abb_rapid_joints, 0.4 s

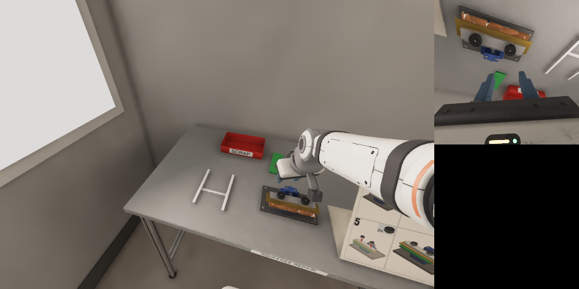R joints -5 -14 133 1 36 166, 433 36 164, 42 5 -91, -30 95 -9, 44. Torso joints 395. Camera 7 170 590, 78 18 -60, 23 -97 0
MoveAbsJ [-5.1,-14.0,132.9,0.8,36.4,165.9], vmax, fine, tool0;
g_MoveTo 44.3;
Set_torso [394.6];

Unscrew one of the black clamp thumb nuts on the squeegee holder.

MoveAbsJ [-5.8,-1.5,125.5,0.3,51.9,166.5], vmax, fine, tool0;
